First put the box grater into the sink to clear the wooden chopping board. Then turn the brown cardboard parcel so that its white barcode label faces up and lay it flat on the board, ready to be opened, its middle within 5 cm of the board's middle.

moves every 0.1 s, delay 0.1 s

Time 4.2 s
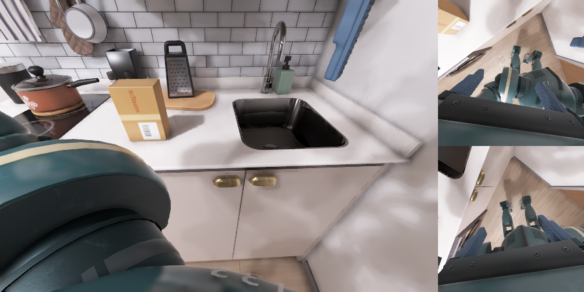C539 R538513279500600499574500433110e574475216 L484498292501600500574500433110e419479283

hold
L499501503501499500500
L498502508502498499500e497503507
L497505518505496498500e494506510
L495508528508494498500
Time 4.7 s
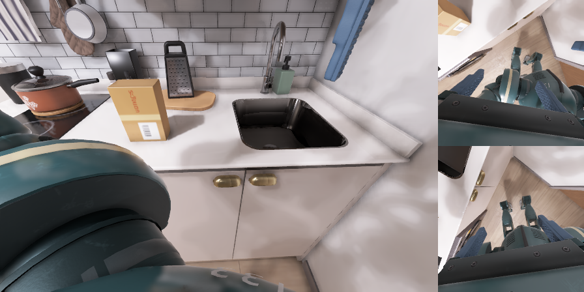C539 R538514279500600499574500433110e574475216 L484498294501600502575500434110e418480284

L493511538511492497500
L491512545513490496500
L490513549515489495500
L490513550515489495500
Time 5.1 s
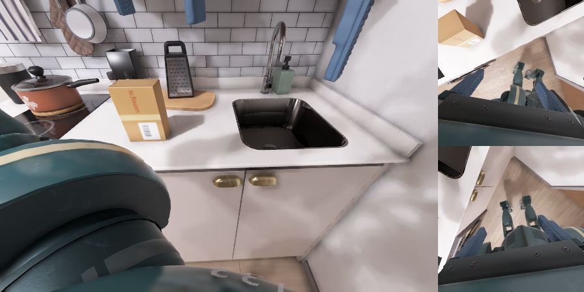C539 R538514279500600499574500433110e574475216 L480503311505598519583507445110e413484289

L490513550515489496500e487514507
L490513550515489496500e489514506
L490513550515489496500e489515507
L489512550516489496500
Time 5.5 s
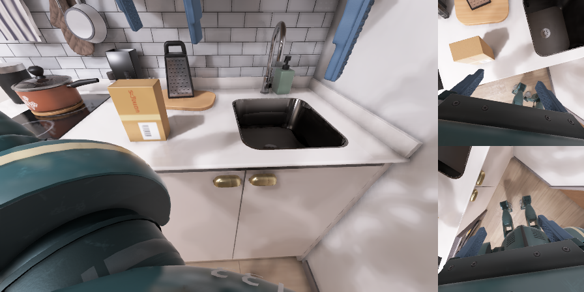C539 R538513279500600499574500433110e574475216 L476508332506591540591511461110e408490292

L489512550516489496500
L489512550515489495500
L489511550514489495500
L488510550514490496500
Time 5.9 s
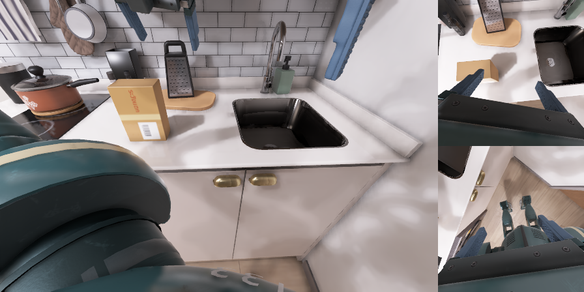C539 R538513279500600499574500433110e574475216 L471514353504580560597511478110e404497297

L488508551513491497500
L488507553511492497500
L487505554509493497500
L487504554508494498500
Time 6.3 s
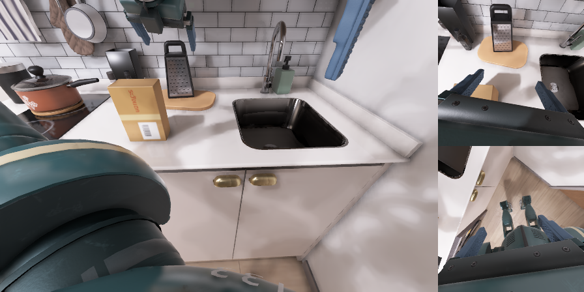C539 R538513279500600499574500433110e574475216 L466517375499569572599509492110e403502302

L487504555508494498500
L486504555508494498500
L486503555508494498500
L486503555508494498500
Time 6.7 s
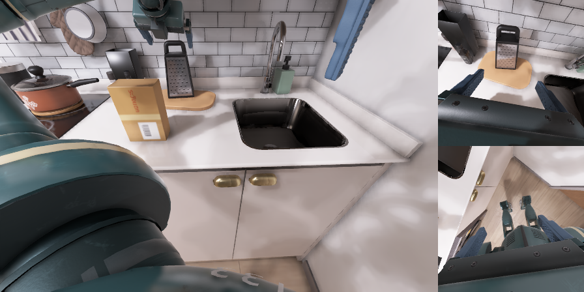C539 R538513279500600499574500433110e574475216 L461518398495561579600507502110e406504309

L486503554507494498500
L486503554507495498500
L487503550508495498500
L488502544507495498500
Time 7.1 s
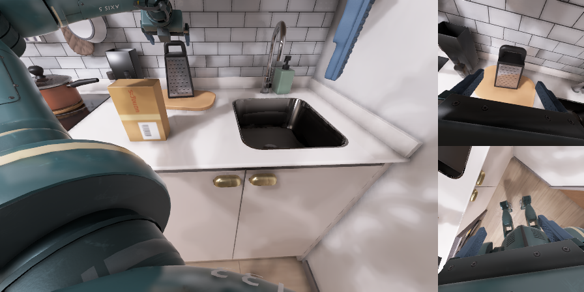C539 R538513279500600499574500433110e574475216 L455520421490553584599503510110e413504317

L491501534505496498500
L495499522504498499500
L497499512
hold
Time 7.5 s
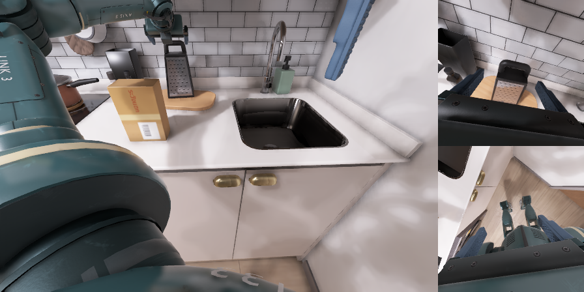C539 R538513279500600499574500433110e574475216 L452520433487547587599500515110e419504322

hold
L500500501
L500502505
L500505510500499500500
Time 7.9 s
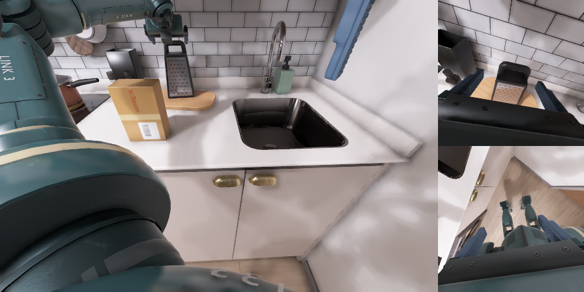C539 R538513279500600499574500433110e574475216 L452520434487547587599500515110e420504323

L500510519
L499514527500499500500
L499516530
L499515529501499500500
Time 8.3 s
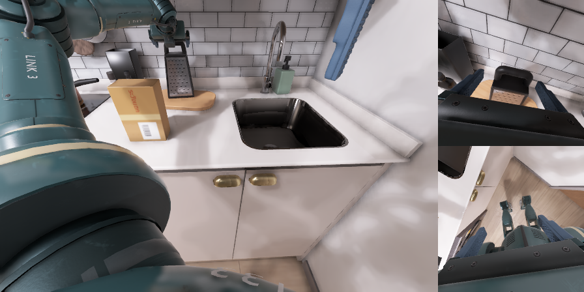C539 R538513279500600499574500433110e574475216 L452525443486547587599500516110e426505327

L499511522
L499507514
L500503507
hold
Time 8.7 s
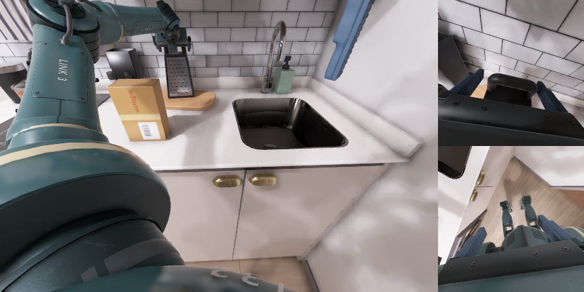C539 R538513279500600499574500433110e574475216 L451529452485546587599500517110e433508333

hold
hold
L499500500500500500460
L499500500500500500460
L500500500500500500460
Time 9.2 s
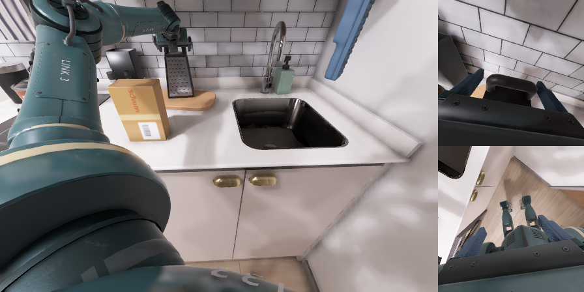C539 R538513279500600499574500433110e574475216 L452529452485546587599500516108e434508333

L500500500500500500460
L500500500500500500460
L499500500500500500490
L499499500500500500490
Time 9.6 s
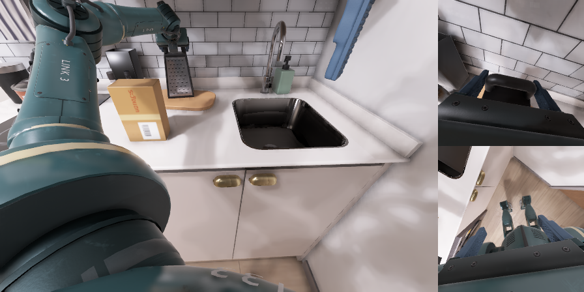C539 R538513279500600499574500433110e574475216 L452529452485546587599500516092e434508333

L499493500500499500490
L500486500
L502482499500500499500
L501483499
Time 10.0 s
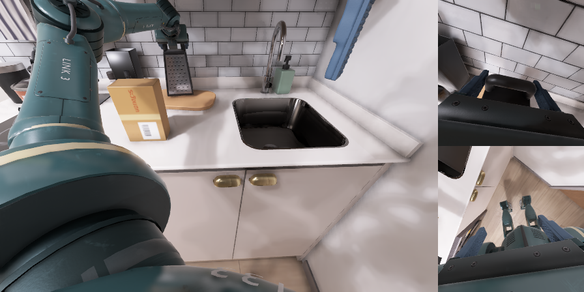C539 R538513279500600499574500433110e574475216 L451526452485547587599500517091e435507333

L500488500
hold
hold
hold
L506499496500501500500
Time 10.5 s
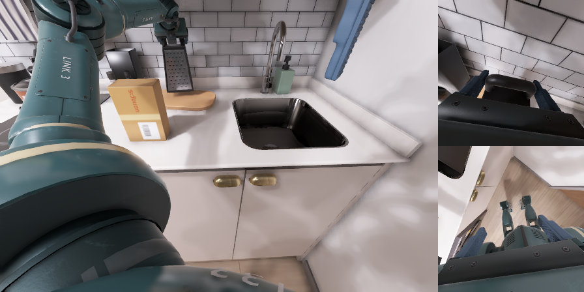C539 R538513279500600499574500433110e574475216 L451522452485547587599499517091e436506333

L513499491500503500500
L523498484500506500500
L533499478500508500500e486494491
L542499473500509500500e487494491
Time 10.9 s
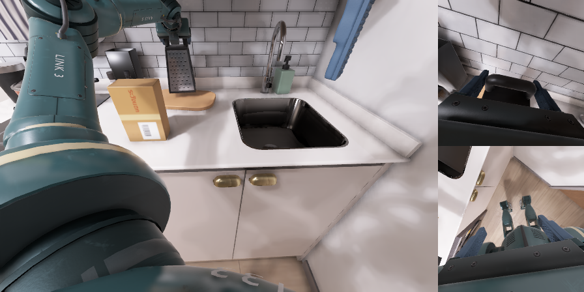C539 R538513279500600499574500433110e574475216 L457522448489547588599500513091e434505331

L547499470500511500500
L549499468500512500500
L550499467501512500500
L550499467501511500500
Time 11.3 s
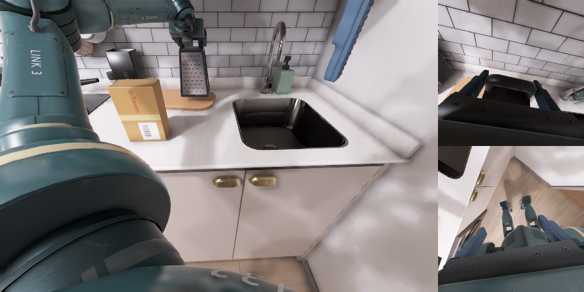C539 R538514279500600499574500433110e574475216 L475523436502547588600500498091e429502327

L550499467500511500500
L550499467500512500500
L549498467500512500500e506494498
L549498467500512500500
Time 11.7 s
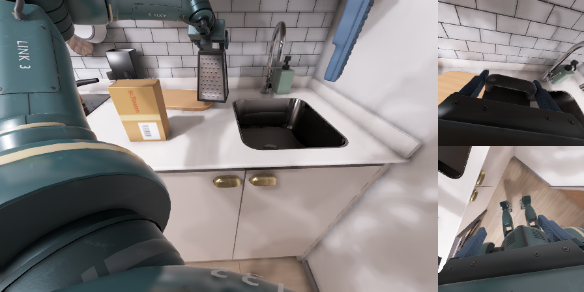C539 R538514279500600499574500433110e574475216 L496523422517546587598500481091e431498325

L549499467500512500500
L549499466500511500500
L548500466500511500500e515493500
L549500466500512500500e514500505
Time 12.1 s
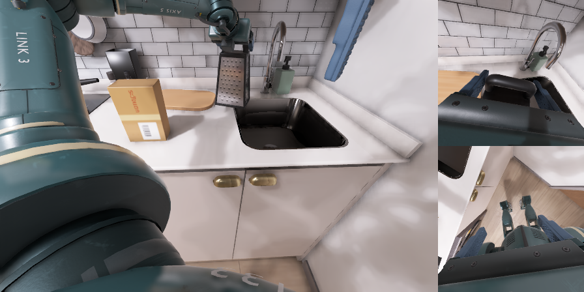C539 R538514279500600499574500433110e574475216 L517523408531547583594501465091e436494324

L548500467500512500500e515502507
L547501468500511500500e516504509
L543505470500510499500e517507511
L535515475500508499500e514511512
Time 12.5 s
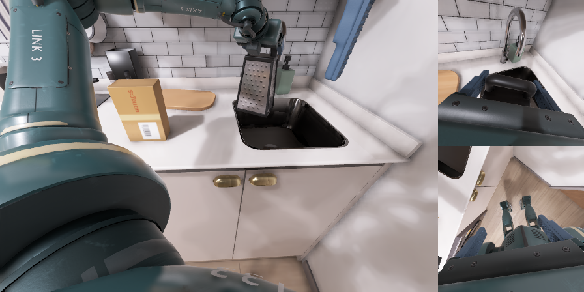C539 R538513279500600499574500433110e574475216 L538523394544547577587501450091e442494327

L526526482501506500500e512510511
L515538489501504500500e509511511
L507547494e507514511
L502552498e506518513
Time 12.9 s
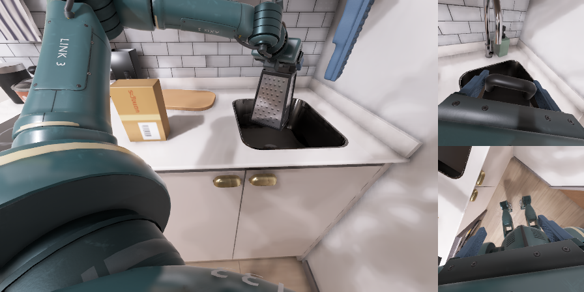C539 R538514279500600499574500433110e574475216 L549534386551546573582501442091e448498331

L501553499e508521514
L500551499
L500549499
L500544499
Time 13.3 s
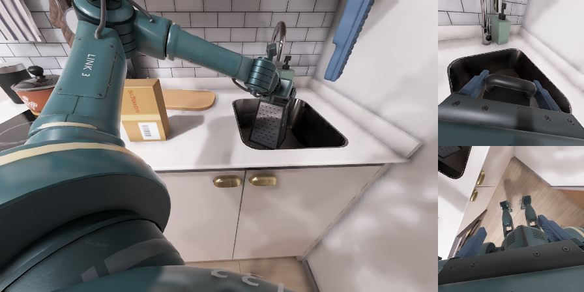C539 R538514279500600499574500433110e574475216 L550557385551546572581500442091e451507337

L499538499
L499527499
L499516500
L500507500
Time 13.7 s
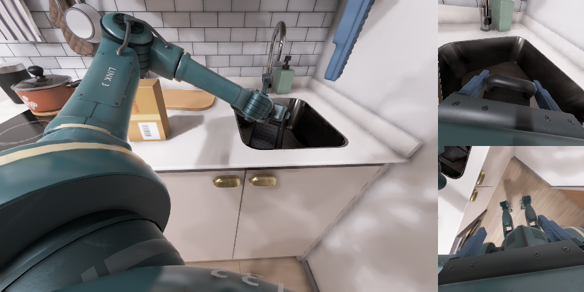C539 R538514279500600499574500433110e574475216 L550573385551547572581500442091e454514341

hold
hold
hold
L500500500
L500502500
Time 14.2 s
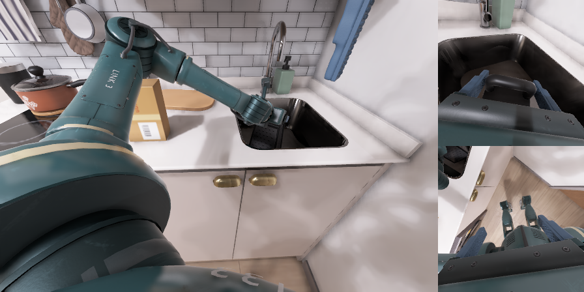C539 R538514279500600499574500433110e574475216 L550575385551547572581500442091e455515341

L500503500
L500504500
L500504500
L500504500
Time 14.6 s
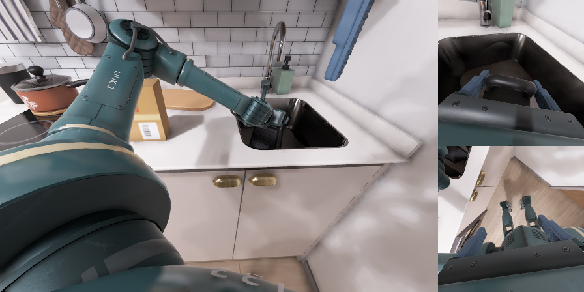C539 R538514279500600499574500433110e574475216 L550577385551547572581500442091e455516342

L500503500
L500505499
L499507500500500499500
L499500499
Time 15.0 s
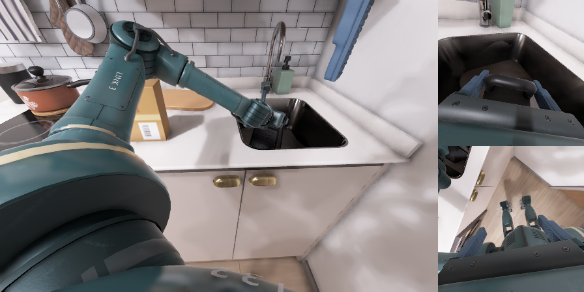C539 R538514279500600499574500433110e574475216 L551577385551546573581501442091e456516342

hold
hold
L500500500
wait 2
L499500500500500500519
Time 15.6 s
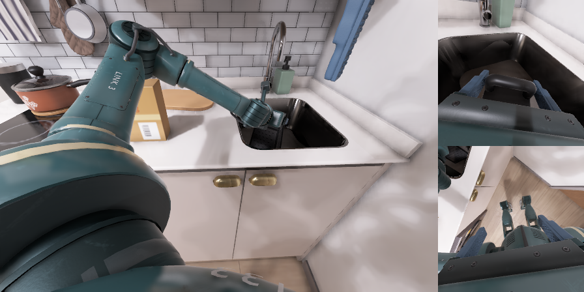C539 R538514279500600499574500433110e574475216 L550577385552546572581500442091e456516342

hold
hold
hold
hold
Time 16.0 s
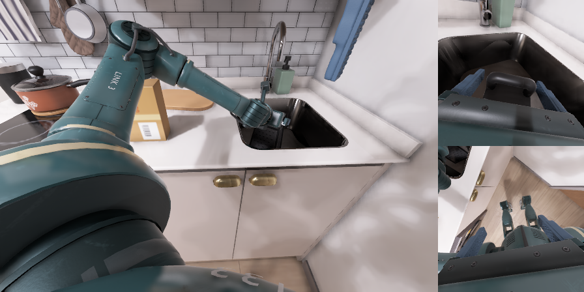C539 R538514279500600499574500433110e574475216 L550577385551546572581501442110e455516342

hold
hold
hold
L499496498
L498490496
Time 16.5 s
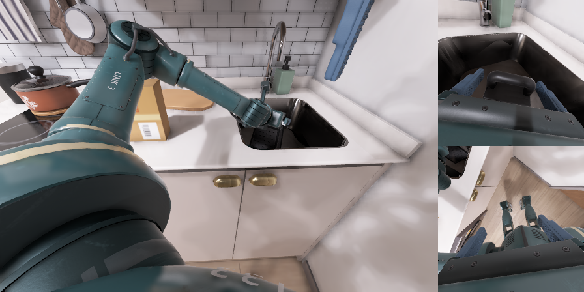C539 R538514279500600499574500433110e574475216 L550577385552546572581500442110e455516342

L495479493
L492471490499499500500
L489467489499497500500
L486467489499495499500
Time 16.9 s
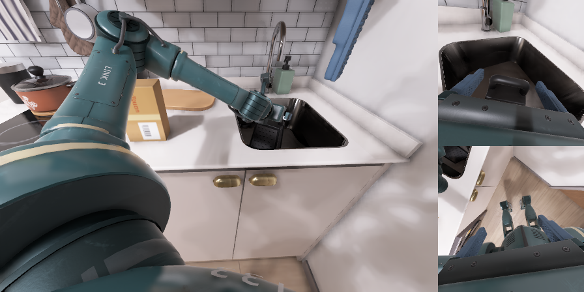C539 R538514279500600499574500433110e574475216 L548569382551546572582500442110e452512340

L482472492499491499500
L479478495498487499500e492490493
L477484498497483499500
L476487499497481498500
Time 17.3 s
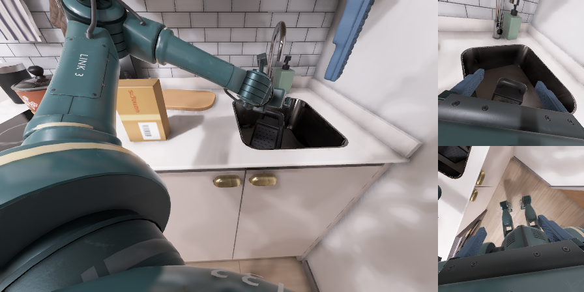C539 R538514279500600499574500433110e574475216 L541557379542547577588498453110e447505336

L475488499497481498500
L475489499497481499500
L474488499497481499500
L475488498498481499500
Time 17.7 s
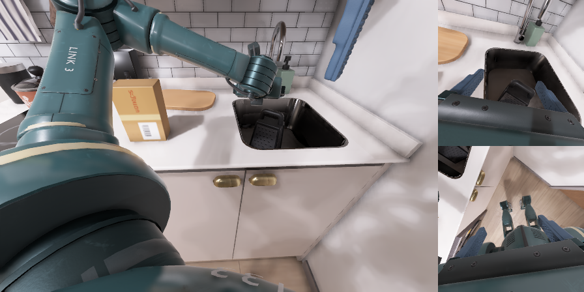C539 R538513279500600499574500433110e574475216 L530552378521550584598495479110e447501333

L475488498498481498500
L475489498497481498500e500495497
L474489498497481498500
L474489497497481499500
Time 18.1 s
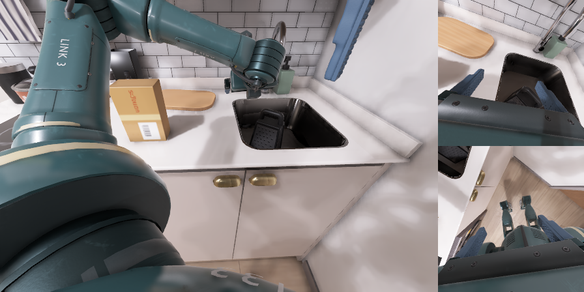C539 R538514279500600499574500433110e574475216 L519547378499553585599492507110e447498331

L475489497497481499500
L475489496497481499500
L475489496497481499500
L475488496497482499500
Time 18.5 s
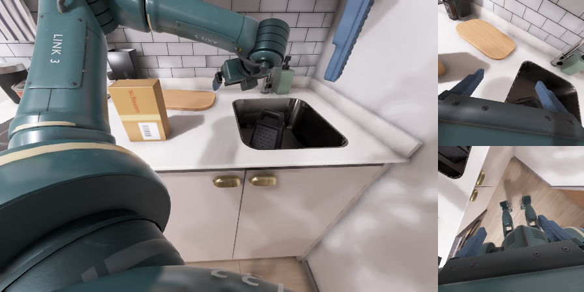C539 R538514279500600499574500433110e574475216 L508542376477557579594491534110e447495329

L475488496497482498500
L475489496497481498500e497500499
L475489496497481499500
L475489495497481499500
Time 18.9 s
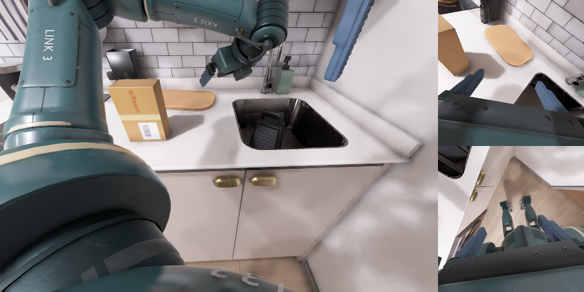C539 R538514279500600499574500433110e575475216 L498537374458561568581490558110e447494328

L476488495497481499500
L476489494497481499500e499494495
L473491494498481499500e496492492
L468492494498481499500e491492490
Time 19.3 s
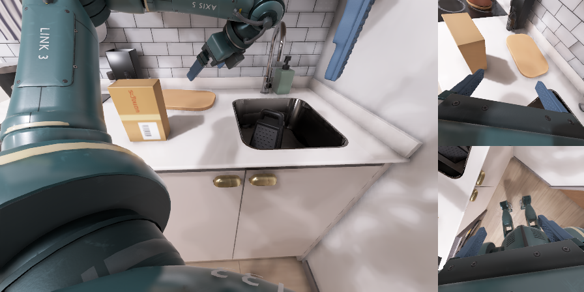C539 R538513279500600499574500433110e574475216 L487532372443564551561492579110e446492326

L462495493497482498500e485492488
L456499492497482498500e481492485
L451501491497482499500e477493484
L448502491497481499500e476495484
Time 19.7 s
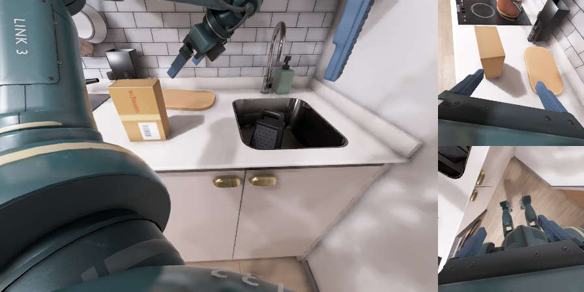C539 R538514279500600499574500433110e574475216 L471530369433568531537494593110e440489321

L448503491497481499500e476496484
L449503491497482499500e478498484
L454502492497484499500e482499486
L461502493498486499500e485499488
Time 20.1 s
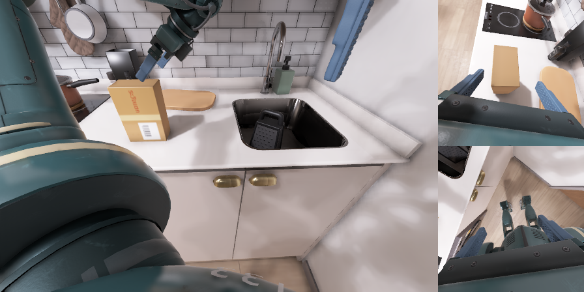C539 R538514279500600499574500433110e575475216 L449531365429570509511498599110e430488314

L472501495499490500500e490499492
L483501497499494500500e495500495
L492500499
hold
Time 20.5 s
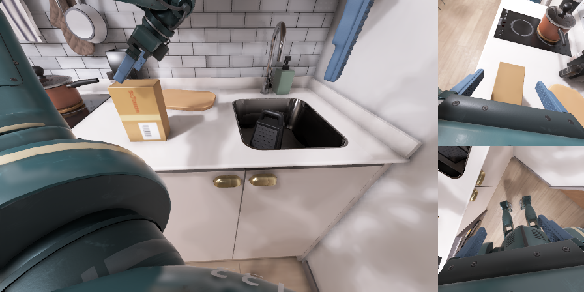C539 R538514279500600499574500433110e575475216 L437532363430571496495500600110e425487310

hold
hold
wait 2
L500504500500500500484
L500508501
